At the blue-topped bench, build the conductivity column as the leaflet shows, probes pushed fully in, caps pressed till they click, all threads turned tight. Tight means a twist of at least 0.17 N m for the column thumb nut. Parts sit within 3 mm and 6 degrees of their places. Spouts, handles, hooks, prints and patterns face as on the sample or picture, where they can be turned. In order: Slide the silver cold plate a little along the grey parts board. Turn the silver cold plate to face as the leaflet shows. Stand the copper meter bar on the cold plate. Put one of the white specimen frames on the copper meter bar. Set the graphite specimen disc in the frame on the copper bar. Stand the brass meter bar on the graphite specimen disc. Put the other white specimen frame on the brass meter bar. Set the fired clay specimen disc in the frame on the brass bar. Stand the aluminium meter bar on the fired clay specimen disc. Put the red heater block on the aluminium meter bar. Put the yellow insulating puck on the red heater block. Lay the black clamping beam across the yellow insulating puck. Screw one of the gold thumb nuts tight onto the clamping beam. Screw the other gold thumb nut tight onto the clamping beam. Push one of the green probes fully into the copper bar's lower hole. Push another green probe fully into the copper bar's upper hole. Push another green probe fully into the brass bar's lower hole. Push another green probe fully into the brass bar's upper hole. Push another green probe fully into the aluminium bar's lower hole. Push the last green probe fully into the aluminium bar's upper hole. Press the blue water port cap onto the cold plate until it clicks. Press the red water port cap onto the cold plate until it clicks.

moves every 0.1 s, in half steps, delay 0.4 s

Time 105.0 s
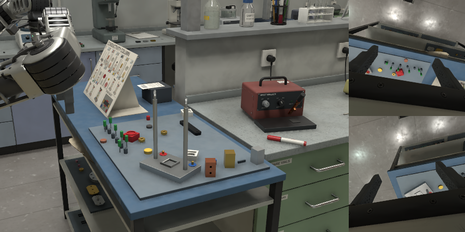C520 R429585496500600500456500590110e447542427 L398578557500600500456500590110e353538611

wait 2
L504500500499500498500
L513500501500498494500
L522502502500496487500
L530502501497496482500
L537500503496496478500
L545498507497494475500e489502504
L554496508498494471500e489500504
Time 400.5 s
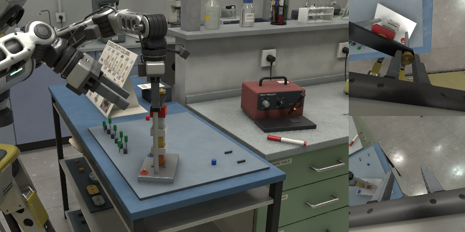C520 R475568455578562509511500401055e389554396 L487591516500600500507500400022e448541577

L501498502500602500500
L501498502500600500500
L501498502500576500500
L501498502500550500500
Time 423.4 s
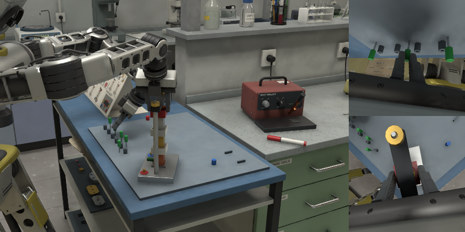C520 R489599532505592538599500488044e443554454 L443641600439579504494500400010e425566636

L510460486500500489500
L517458477498498484500
L523464464497498475500
L527470453497498469500
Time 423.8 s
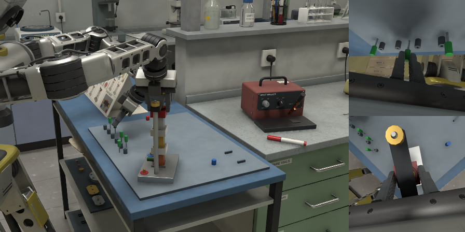C520 R489599532505592538599500488044e443554454 L443637600439579504494500400010e424565636

L529478446498498467500
L528484443497498465500e502476495
L526492439497498463500e507480491
L524496438497498463500
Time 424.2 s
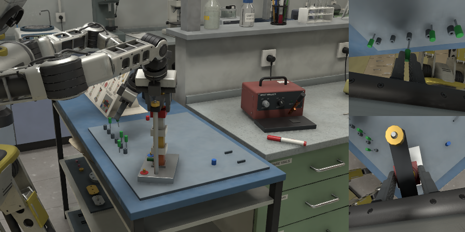C520 R489599532505592538599500488044e443554454 L447629594452587503495500400010e422561638

L524500438497498465500
L524502438497498465500
L523506436497500465500
L521508437497500465500
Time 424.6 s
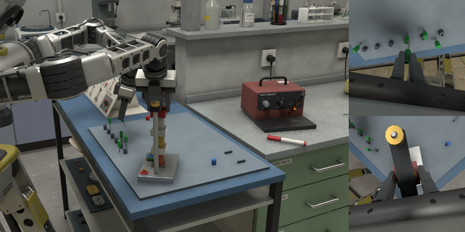C520 R489599532505592538599500488044e443554454 L453626581477597501496500400010e423557636

L522510438497498463500
L523512440497498463500e534492460
L521514441499500464500
L521514443499500464500
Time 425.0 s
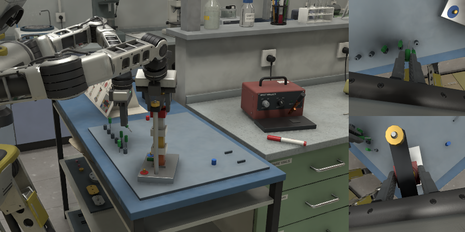C520 R489599532505592538599500488044e443554453 L458626568503600500497500400010e427555632

L520516445497500465500
L521518447497500463500
L520516450497502463500
L521516454497504465500
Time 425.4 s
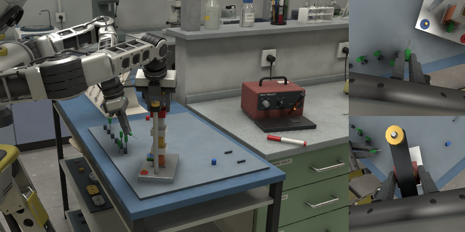C520 R489599532505592538599500488044e443554454 L462629555530595499497500400010e435554624

L521516458497504465500e530526442
L519516461497506465500
L515514465496506467500
L513512472496506472500
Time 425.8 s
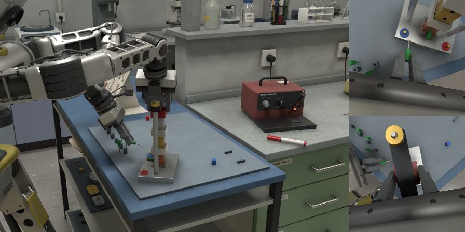C520 R489599532505592538599500488044e443554454 L466632543555584497496499400010e443558612

L510506481497506480500
L505504490500504487500
L502502495
hold
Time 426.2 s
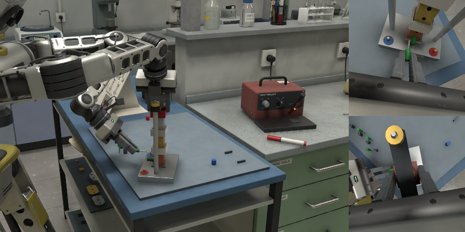C520 R489599532505592538599500488044e443554453 L470636535573568493492499400010e449564601

hold
hold
L504500500
L511500500
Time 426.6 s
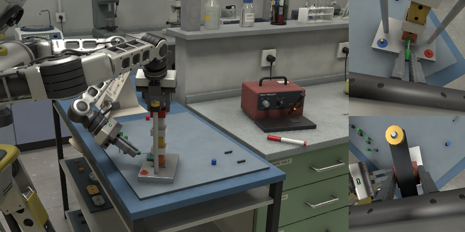C520 R489599532505592538599500488044e443554453 L471636533578561491490499401010e450568597

L517500500499500503500
L521502499499502503500
L521500499e499488503
L520500497
L520500497
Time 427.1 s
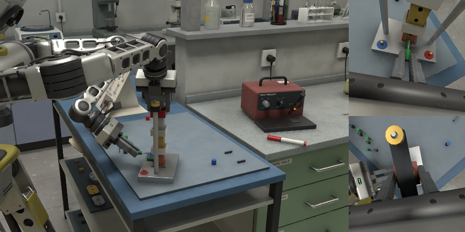C520 R489599532505592538599500488044e443554453 L472636533578562491490499401010e450568597

L521502499
L521500499
L523500498
L523500498
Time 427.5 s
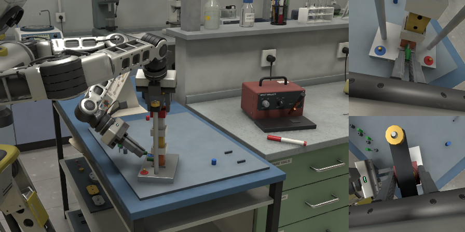C520 R489599532505592538599500488044e443554454 L476636533578562490489498401010e450566598

L521500499
L515500499
L511500500
hold
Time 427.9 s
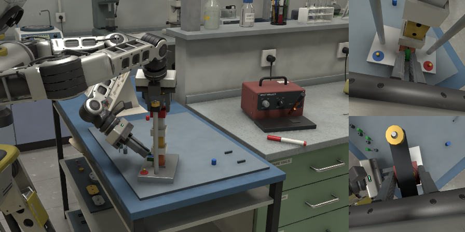C520 R489599532505592538599500488044e443554454 L480636532577563490489498401010e450566599

L506500500
hold
hold
L502502499500500500500
hold
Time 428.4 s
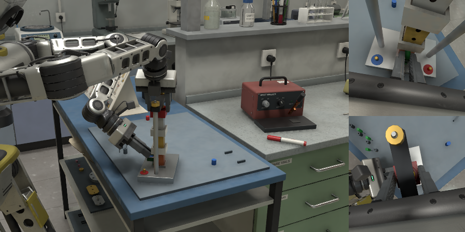C520 R489599532505592538599500488044e443554454 L482636532577563490489498401010e450566599

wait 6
L502500499500500500511
hold
hold
L500502500
hold
L496502501
L493500503
L478500504
L464500507501498504500
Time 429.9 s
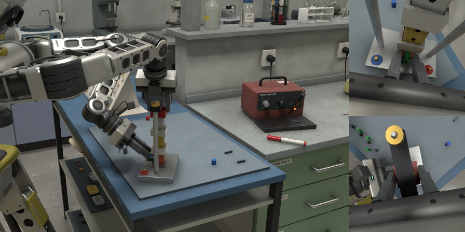C520 R489599532505592538599500488044e443554454 L482636532577563490489498401021e450566599

L456500512502498510500
L455500517502500516500e495486515
L462500525503498525500
L470502533504496533500
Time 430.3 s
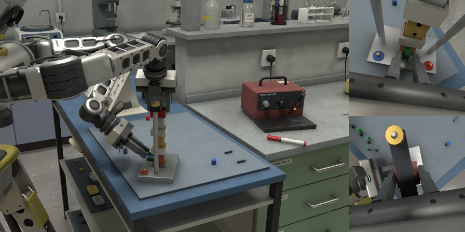C520 R489599532505592538599500488044e443554454 L478636533577563490489498401021e450566599

L473500538505496537500
L476498543505496537500
L478496551503496535500e469468554
L480496555503496535500
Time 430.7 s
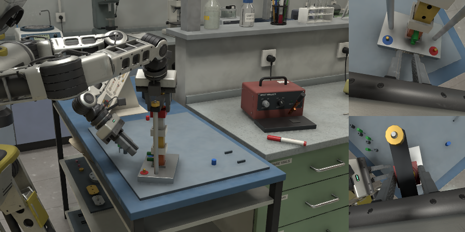C520 R489599532505592538599500488044e443554454 L469636537567573493491499400021e449564602

L482496560503496537500
L481496565503496537500
L482494566503496535500
L479494570503498537506
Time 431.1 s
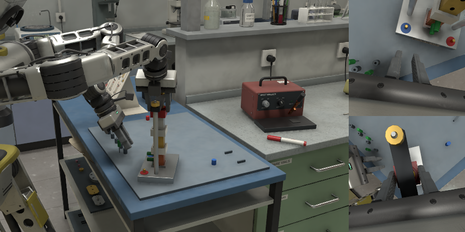C520 R489599532504592538599500488044e443554453 L464635547546589496494499400021e443558613

L479496574503498537500
L479496576503500537500
L478494579503500537500
L475494582503502537500e461504532
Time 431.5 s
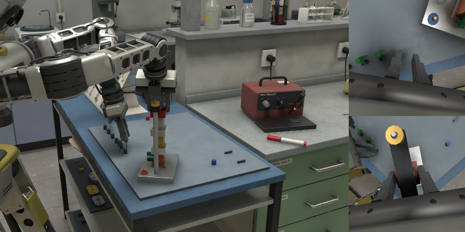C520 R489599532505592538599500488044e443554453 L459634561521598499497499400021e434555625

L473494583503502535500e462506529
L473494583503502535500e467510525
L472494585503502537500e475510518
L471494588503502537500e478508515
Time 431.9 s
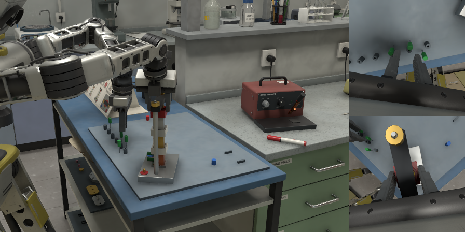C520 R489599532505592538599500488044e443554453 L454633577493600500497500400027e424556635

L472494590503502537500
L472494590504504535500
L473494583504502533500
L479496570503500526500
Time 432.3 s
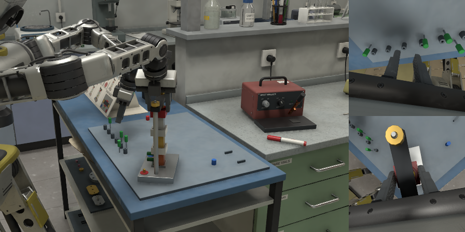C520 R489599532505592538599500488044e443554453 L448631595467594501496500400027e417558641

L486498548503500518500
L492498529502502512500
L496498512
hold
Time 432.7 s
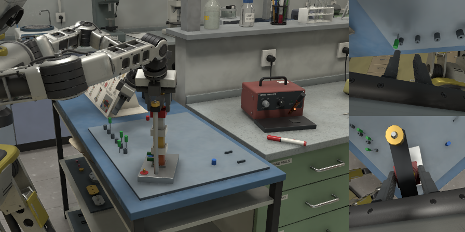C520 R489599532505592538599500488044e443554453 L442630613445583503495500400027e413560643

hold
L502502499
L498510501
L494520500
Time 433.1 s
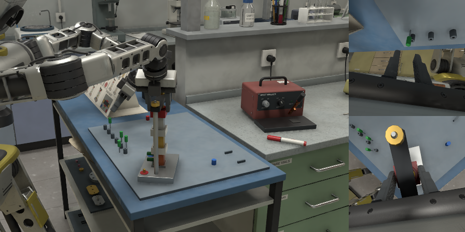C520 R489599532505592538599500488044e443554453 L440629619439579504494500400027e412561644

L487532500
L484540502
L485540501
L489532500
L494520500500502500500
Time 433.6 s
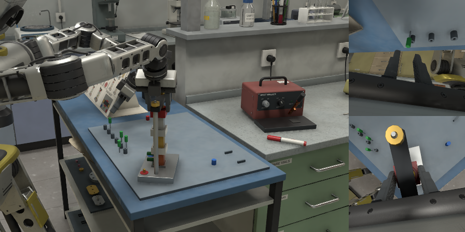C520 R489599532505592538599500488044e443554453 L439631619439579504494501400027e412562644

L496512500
hold
L500502500
L501500502500500500480
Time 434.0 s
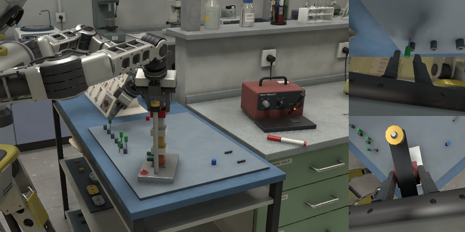C520 R489599532505592538599500488044e443554453 L436639619439579504494501400027e412564644

hold
L502500499
hold
hold
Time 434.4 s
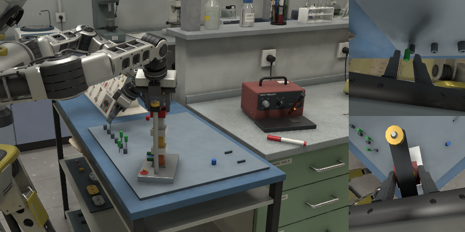C520 R489599532505592538599500488044e443554453 L435641619439579505493501400027e412565644

L500502500500500500496
hold
hold
L500496500
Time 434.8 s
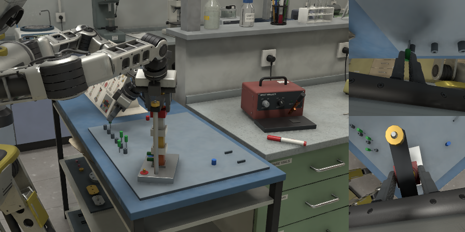C520 R489599532505592538599500488044e443554453 L435641619439579505493501400010e412564644

L502488499
L504478499
L506468493499500498500
L511464479499498492500
L518464463498498484500
L527470445497500475500
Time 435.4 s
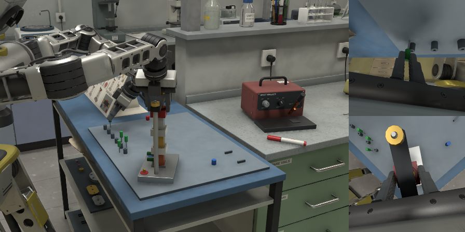C520 R489599532505592538599500488044e443554453 L435639619439579505493501400010e411564645

L534476430497500469500
L539482421497498465500
L540486419497498463500
L540490419495500463500
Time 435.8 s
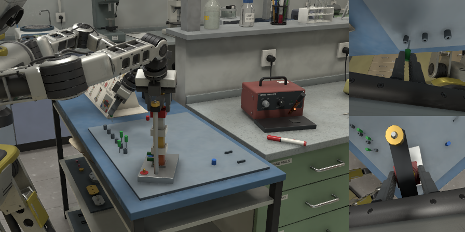C520 R489599532505592538599500488044e443554454 L438631613446584504494500400010e409563645

L539492417496500465500
L538494420497500465500
L536498420497502463500
L535500421495502463500e536484472
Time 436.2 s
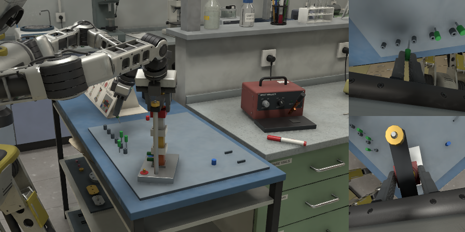C520 R489599532505592538599500488044e443554454 L446628596470595502494501400010e412560644

L535500423496502465500e539482468
L535502427496502465500e541486466
L533504428495504463500
L530506431495504463500
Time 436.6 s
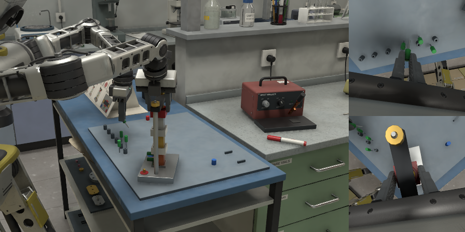C520 R489599532505592538599500488044e443554454 L454626579497600501494500400010e419557640

L527506435497502463500
L526504437495502463500
L524504438495502463500
L521504441496502465500e542510446
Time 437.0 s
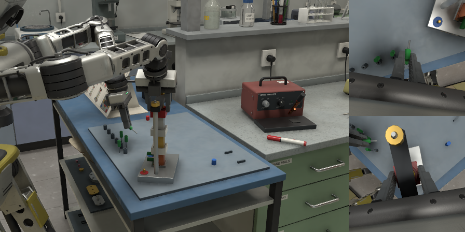C520 R489599532505592538599500488044e443554454 L462627563523597498491500400010e428554632

L520502444496502465500e539512445
L516498447495500463500e537518439
L513496450495500463500e535524438
L511494455496500467500e530526442
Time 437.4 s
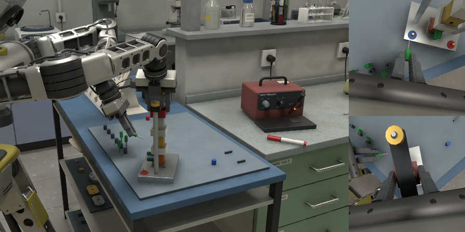C520 R489599532505592538599500488044e443554453 L467628550548587495490500401010e437556622

L509494462496500472500e524520449
L505496474497498480500
L503498486498498488500
L502500495
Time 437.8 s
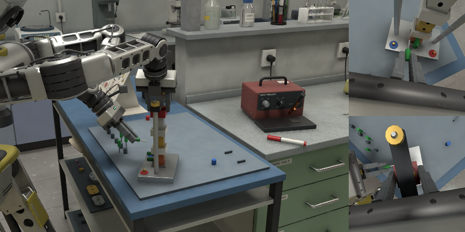C520 R489599532505592538599500488044e443554454 L470627538569572492489499401010e445559609

hold
L502500499
hold
hold
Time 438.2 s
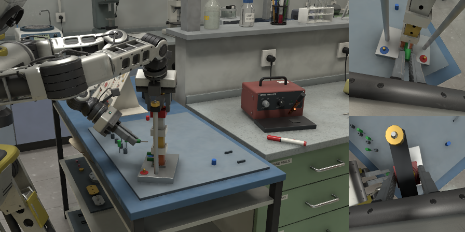C520 R489599532505592538599500488044e443554454 L471626534578562491490499401010e449563601

L504500500
R498512501 L509500501
L516500498500502500500
L520500497498502501500
L521500499
L521500499
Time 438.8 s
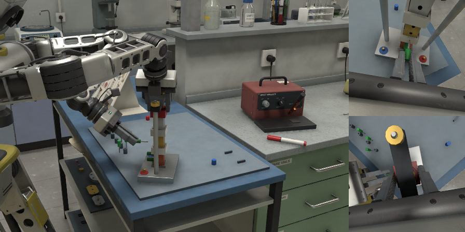C520 R489599532505592538599500488044e443554454 L471626533578562491490499401010e449563600

L520500497
L520500497
L523500498
L523500500500500500504
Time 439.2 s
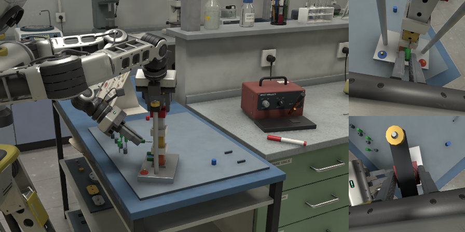C520 R489599532505592538599500488044e443554454 L475626533578562490489498401010e449563602

L521500499
L516500498e500492496
L513500500
hold
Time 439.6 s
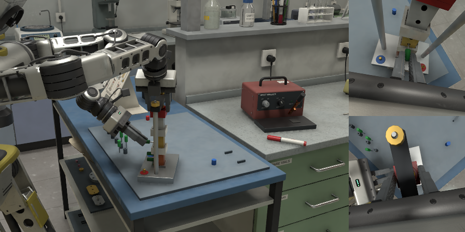C520 R489599532505592538599500488044e443554453 L479626532578562490489498401009e448562602

hold
hold
L504500500499500498512
hold
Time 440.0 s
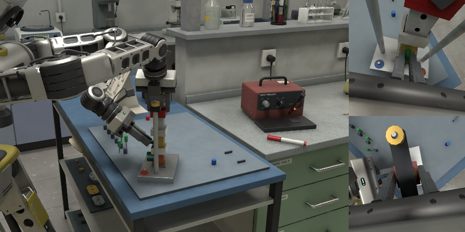C520 R489599532505592538599500488044e443554453 L482626532577563490489498401010e448561602

hold
hold
L498502501
L492500501
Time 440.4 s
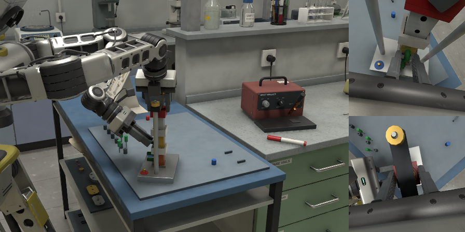C520 R489599532505592538599500488044e443554453 L482626532578562490489498401022e448561602

L482500503
L470502505501500502500
L462502506502498506500
L458502507502498512500
L461504510503500520500
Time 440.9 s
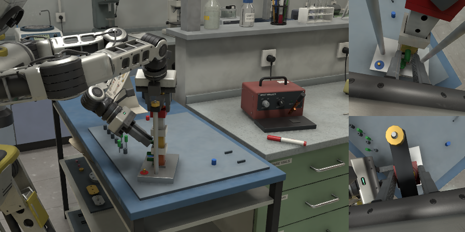C520 R489599532505592538599500488044e443554453 L481626532578562490489498401022e448562602

L470506516504498528500e492478520
L475508520504498535500e488476526
L479508523503498537500e484480532
L483508528503496537500
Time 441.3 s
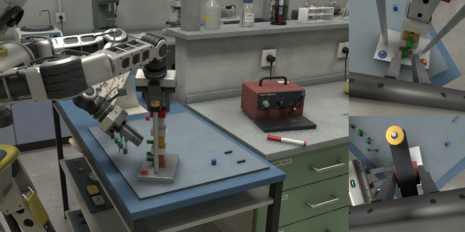C520 R489599532505592538599500488044e443554453 L474626533575565491489498401022e448562602

L486506531504496535500
L487506535504498535500
L490506536503498537500
L491506538503498537506
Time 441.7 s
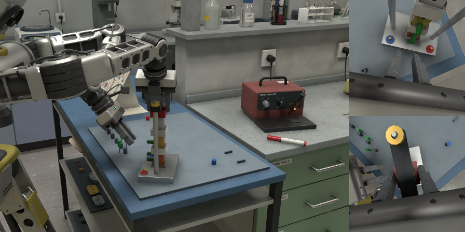C520 R489599532505592538599500488044e443554453 L467628537558582494491499400022e446558608

L492508537503498537500
L495506538503498535500
L496506540503498535500
L496504540503498537500e493500509
